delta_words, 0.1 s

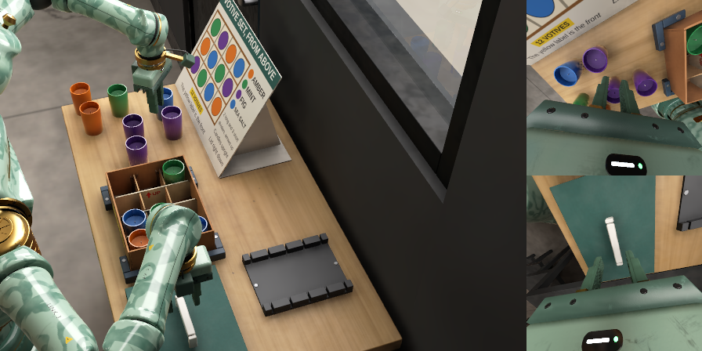R -130 1144 791, 1 100 0, 94 -1 33, 40. L -232 1129 1337, 0 100 -1, -31 -1 -95, 20. Base. Camera 1258, 1 71 70, 100 -2 0

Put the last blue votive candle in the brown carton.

R right 0 L right 4 down 1 away 53 tipaway 0 B500500500
